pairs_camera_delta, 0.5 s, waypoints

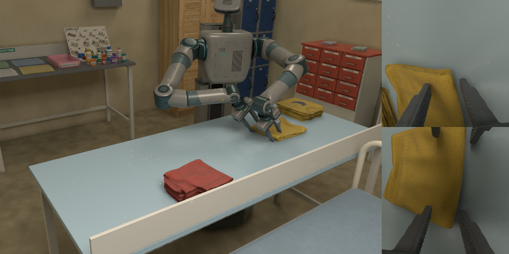R 344 -6 1949, 53 61 59, -64 74 -18, 49. L 432 41 1847, 42 55 72, -65 74 -18, 52. Base. Camera 779, 3 -92 -39

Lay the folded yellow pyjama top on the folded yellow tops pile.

R: position x=+8 y=+0 z=+6 rotation rx=+0.5 ry=+0.2 rz=-0.3 | L: position x=+8 y=+0 z=+6 rotation rx=+0.4 ry=+0.4 rz=-0.3 | base forward=+0 left=-1 turn_left=+0.0
